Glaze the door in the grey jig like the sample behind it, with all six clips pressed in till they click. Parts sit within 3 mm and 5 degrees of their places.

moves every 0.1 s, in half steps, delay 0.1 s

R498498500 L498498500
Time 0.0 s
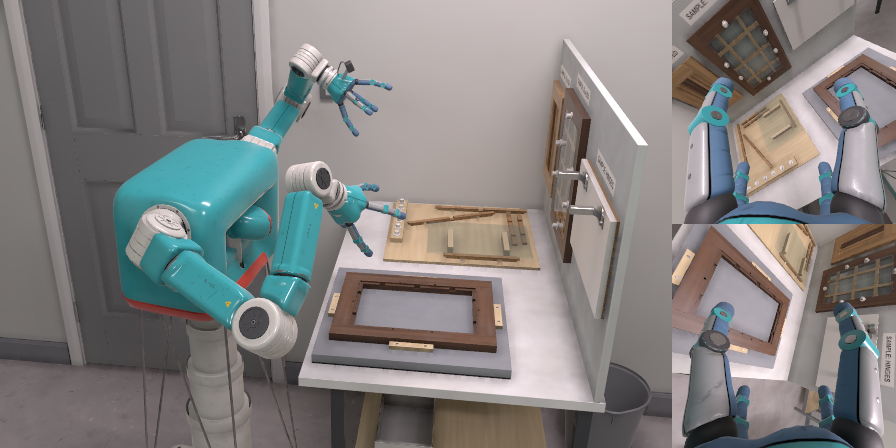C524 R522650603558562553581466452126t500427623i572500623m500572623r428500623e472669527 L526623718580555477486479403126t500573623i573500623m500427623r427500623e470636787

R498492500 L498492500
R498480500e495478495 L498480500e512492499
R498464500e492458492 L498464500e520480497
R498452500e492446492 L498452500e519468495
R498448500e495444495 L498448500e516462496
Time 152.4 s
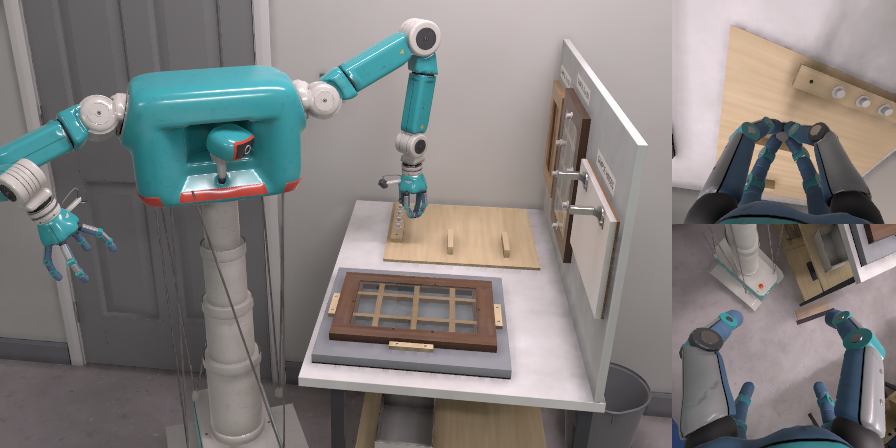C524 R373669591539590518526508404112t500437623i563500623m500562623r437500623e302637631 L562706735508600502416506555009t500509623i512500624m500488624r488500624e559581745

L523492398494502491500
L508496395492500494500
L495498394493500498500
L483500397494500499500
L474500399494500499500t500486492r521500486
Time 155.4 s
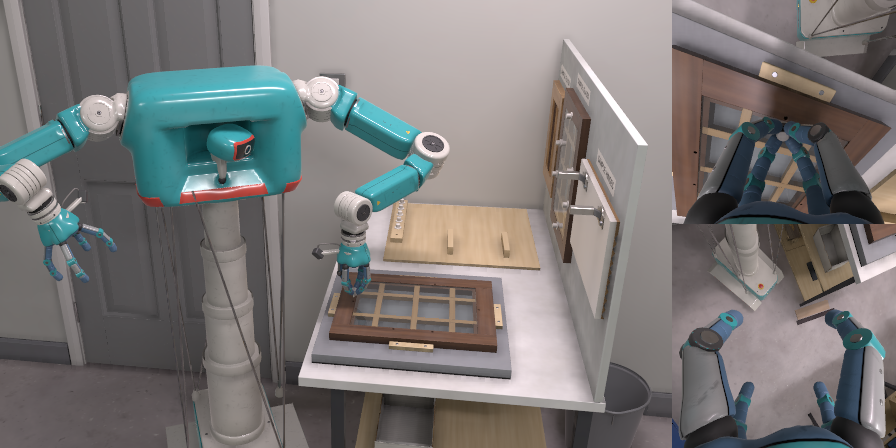C524 R373669591539590518526508404112t500437623i563500623m500562623r437500623e302637631 L513714642500600499416500555009t500510623i512500624m500488624r488500624e561647695

L497508505
L499508502
L500508500
L498510500
L499510502m501522487
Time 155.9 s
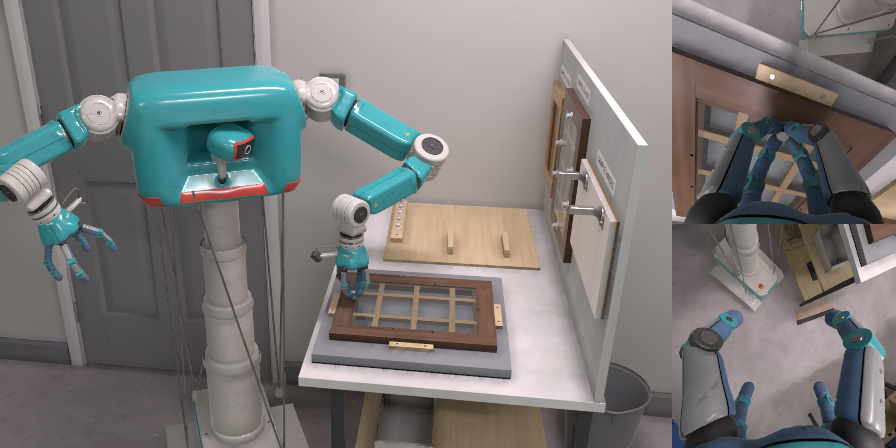C524 R373669591539590518526508404112t500437623i563500623m500562623r437500623e302637631 L512717642501600497416502554009t500510623i512500624m500488624r488500624e561649696

L500508502m501522487
L500508502m501522487
L500510500m501522487r522500486
L500510500m501522487
L499510502m501522487
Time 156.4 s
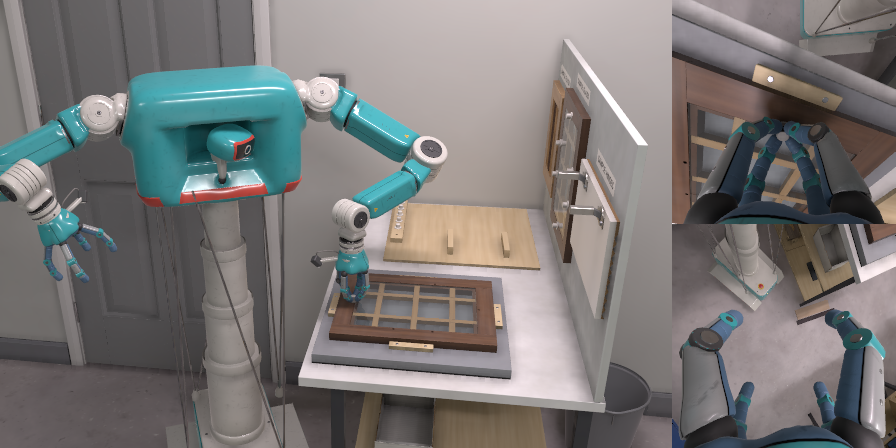C524 R373669591539590518526508404112t500437623i563500623m500562623r437500623e302637631 L512719642501600497416502554009t500510623i512500624m500488624r488500624e560650696

L499514502m501522487
L500520502m501522487
L500524502t500485492i479500487r521500487
L499528502
L501500498500500500500
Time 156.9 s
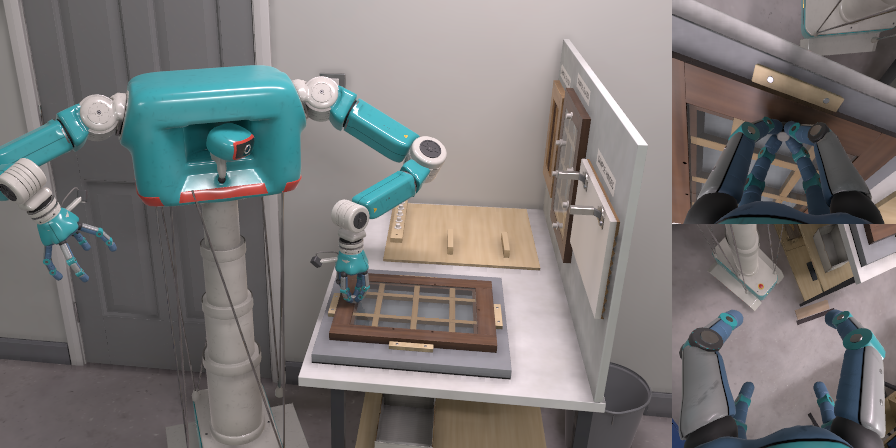C524 R372669592539590518526508404112t500437623i563500623m500562623r437500623e302637631 L512720642502600496416504554009t500510623i512500624m500488624r488500624e560651696

L500500500
hold
hold
L500500500
hold
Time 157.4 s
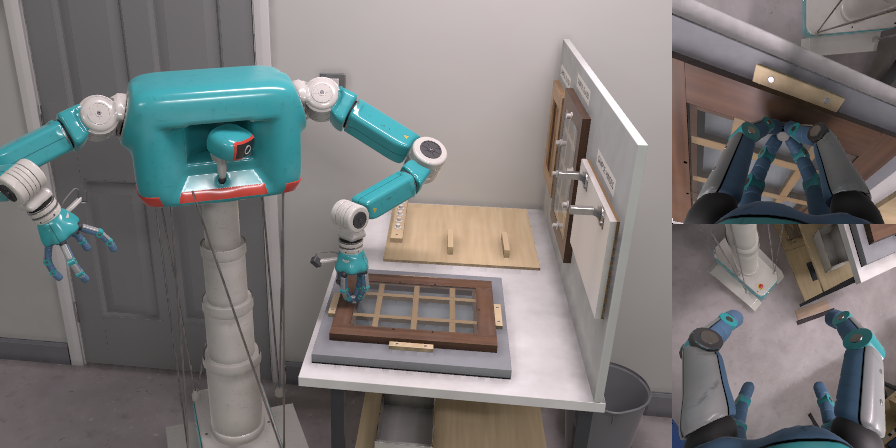C524 R373669592539590518526508404112t500437623i563500623m500562623r437500623e302638631 L512720642502600496416504554009t500510624i512500624m500488624r488500624e560651696

hold
L499498502500500502500
L499494502
hold
hold
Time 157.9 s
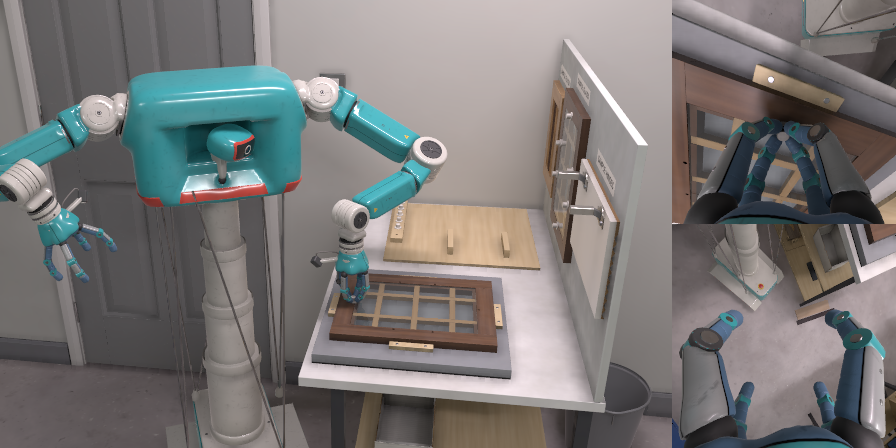C524 R373669591539590518526508404112t500437623i563500623m500562623r437500623e302638631 L512720642501600496416503555009t500510624i512500624m500488624r488500624e560650697

hold
L498494500e494516508
Le485540522
Le478552528
Le474556529
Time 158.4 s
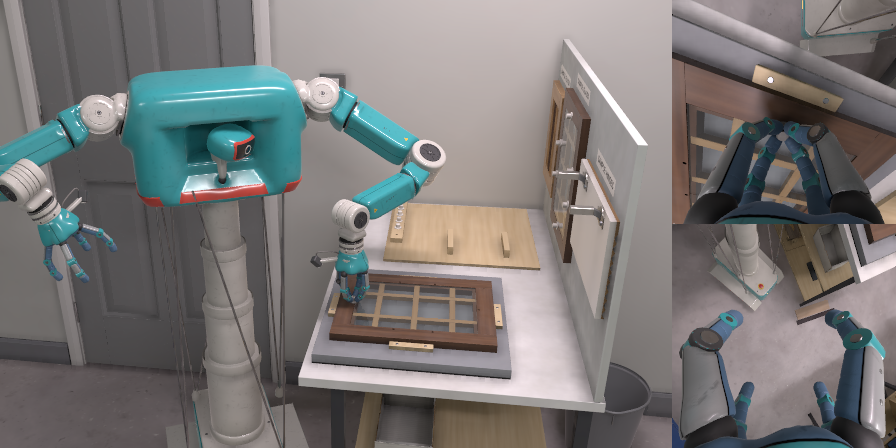C524 R373669591539590518526508404112t500437623i563500623m500562623r437500623e302637631 L512720642501600497416503554008t500509624i511500624m500487624r490500623e557657701

L498494500t500485491m500522486r519500488e470556528
Le463554525
Le459554524
Le456552521
Lt500490495i486500493m500515492r513500493e461544516
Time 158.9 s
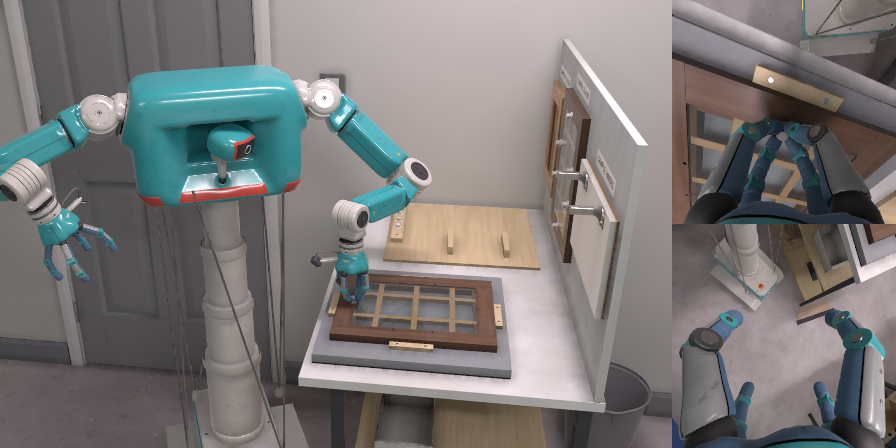C524 R373669591539590518526508404112t500437623i563500623m500562623r437500623e302637631 L512720642501600497416503555008t500509624i511500624m500488624r489500623e547672708

Lt500498499i497500499m500504499r503500499
Lt500501500i501500500m500499500r499500500
Lt500502500i502500500m500498500r498500500
Lt500503499i503500499m500497499r497500499
Lt500506499i505500499m500496499r495500499e505494497
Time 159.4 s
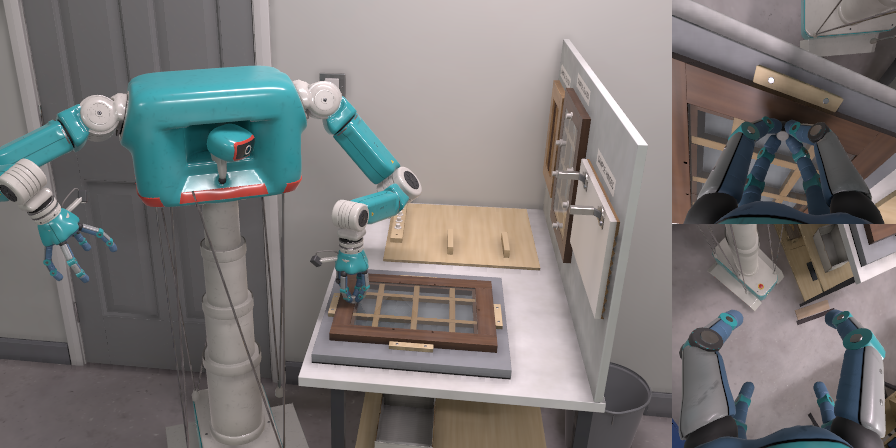C524 R373669591539590518526508404112t500437623i563500623m500562623r437500623e302638631 L512719642501600496416503555013t500511624i513500624m500485625r487500624e545675709

Lt500513499i513500499m500488498r487500499
Lt500513500m500489499
Lt500509500i509500500m500492500r491500500
hold
Lm500499500
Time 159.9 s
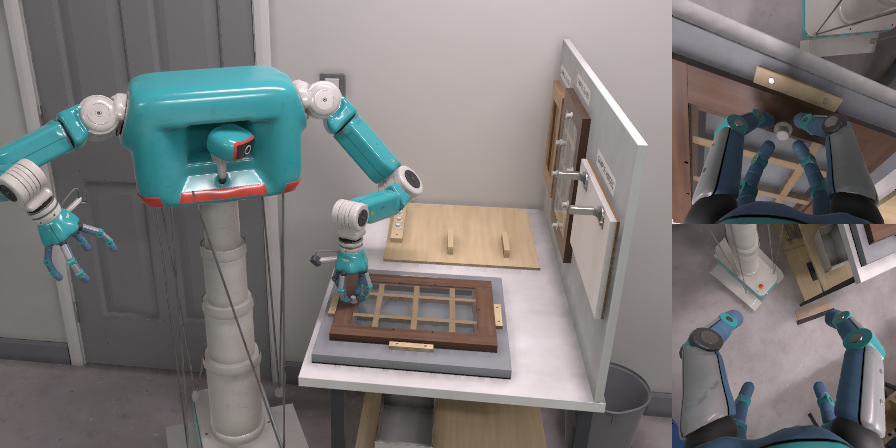C524 R373669591539590518526508404112t500437623i563500623m500562623r437500623e302638631 L512719642501600496416503555037t500525623i524500623m500475623r476500623e546674708

hold
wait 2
L500490502
L500466502
L508444506498498499500e527470493
L531438526491496496500e549452523
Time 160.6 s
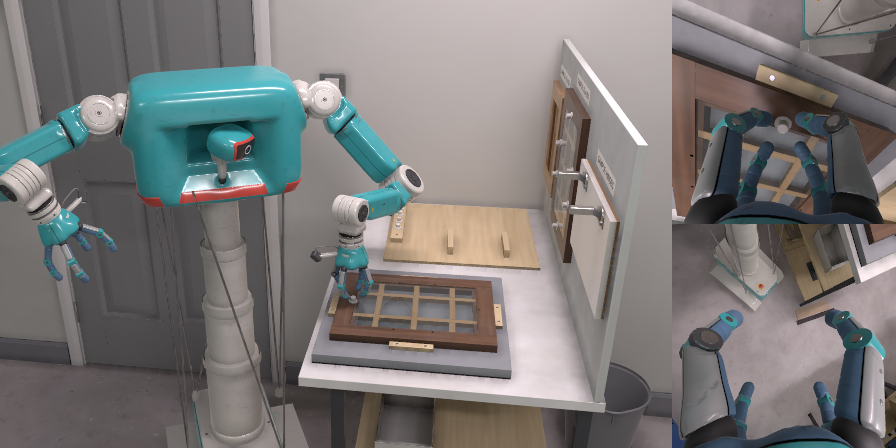C524 R373669591539590518526508404112t500437623i563500623m500562623r437500623e302637631 L513713643502600496416504554038t500526623i526500623m500474623r474500623e548671708

L554444545485494495500
L568462562484492494500
L578480568488490493500
L580492567496490493500
L582496567501492496500
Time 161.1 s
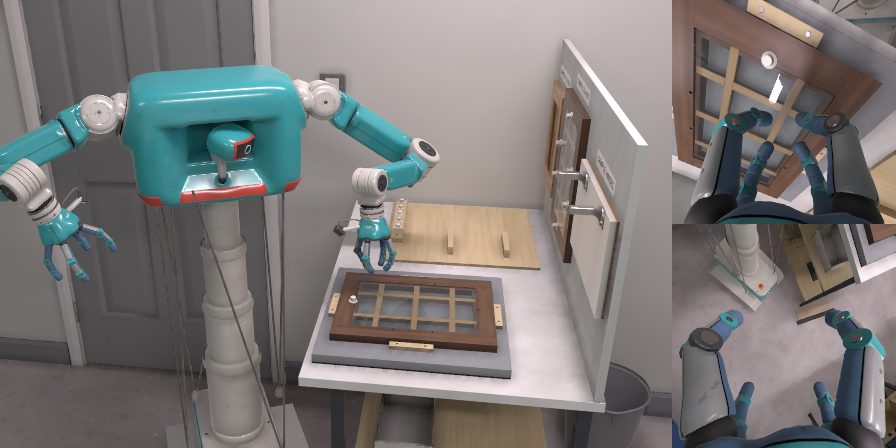C524 R373669592539590518527508404112t500437623i563500623m500562623r437500623e302637631 L532705658508599485413514546038t500526623i526500623m500474623r474500623e560658731

L580496567503492495500e511448588
L575498572503492495500e504444585
L570498578505492497500e501438582
L565498581505494497500e494434580
L557498585505494497500e488436577
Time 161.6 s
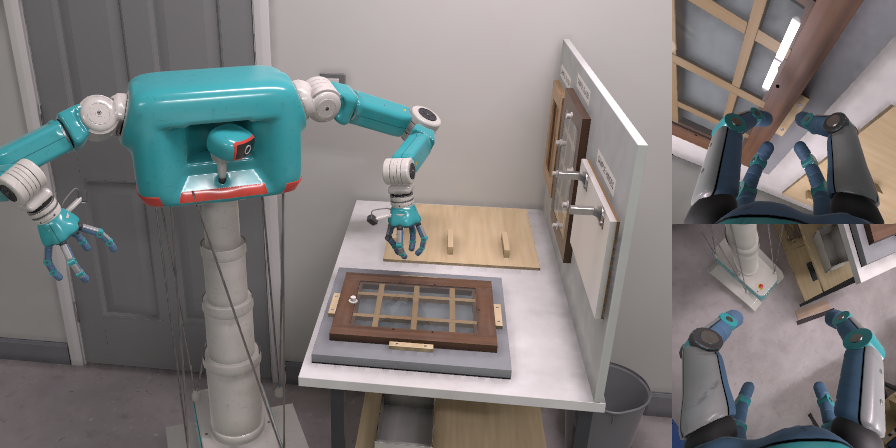C524 R373669591539590518527508404112t500437623i563500623m500562623r437500623e302637631 L553704678513599489410516541038t500526623i526500623m500474623r474500623e561641754

L553498592508494498500e480440573
L546498596508494498500
L538498600506494499500
L531498602506494499500
L523498604506494499500e436492577
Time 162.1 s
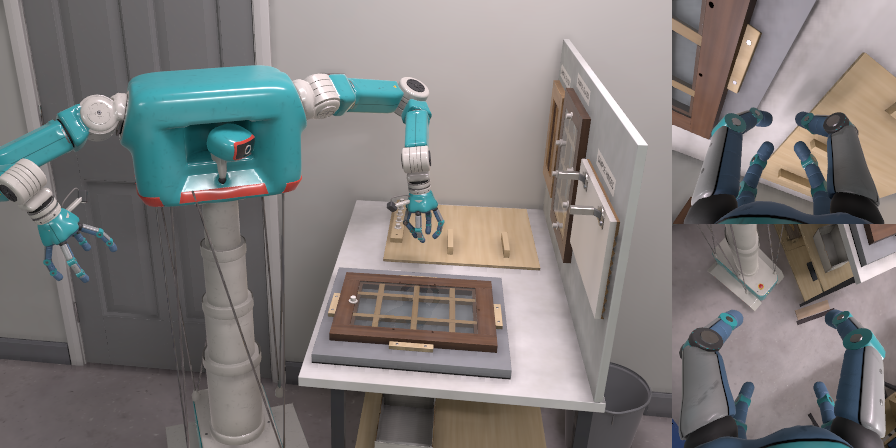C524 R373669591539590518527508404112t500437623i563500623m500562623r437500623e302637631 L564704701515599494408516537038t500526623i526500623m500474623r474500623e555629771

L515498603508494498500e417524582
L505496606508492500500e401540577
L495496606507492502500e391542569
L484498605505494505500e393528559
L472500599504494507500e404504548
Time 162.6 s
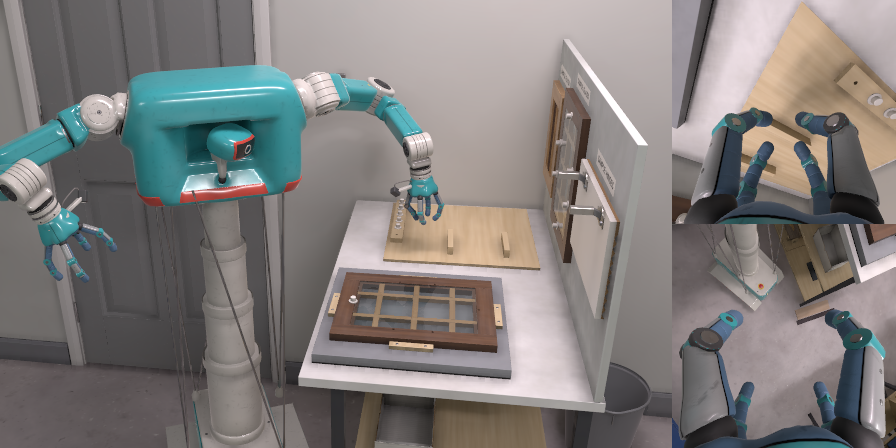C524 R373669592539590518527508404112t500437623i563500623m500562623r437500623e302637631 L567704730514599501406513532038t500526623i526500623m500474623r474500623e532634792

L461500596502494510500e396508539
L452504592501492512500e380536525
L447510587499492513500e375552510
L449524578497494513500e388548498
L458536564497494511500e413542490
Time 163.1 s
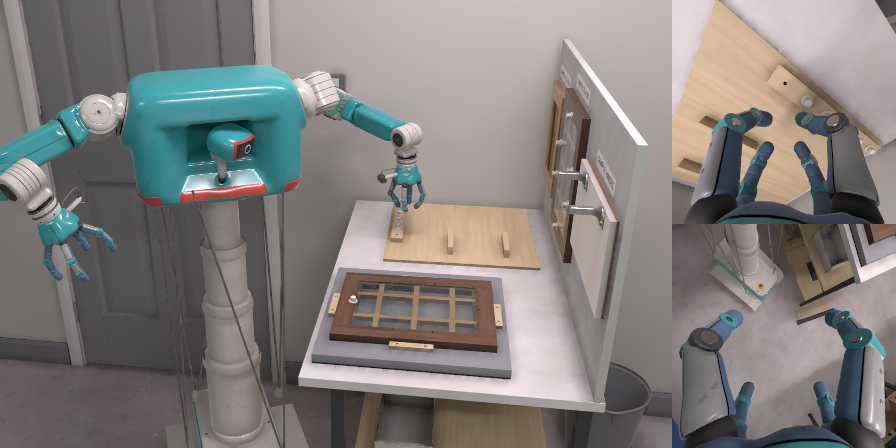C524 R373669592539590518527508404112t500437623i563500623m500562623r437500623e302637631 L553708757503600502403503525038t500526623i526500623m500474623r474500623e495643801

L474542539498496507500e442546481
L486540518499498502500e466546477
L495528505e481534482
L500514500e490526486
L500504500e495520487
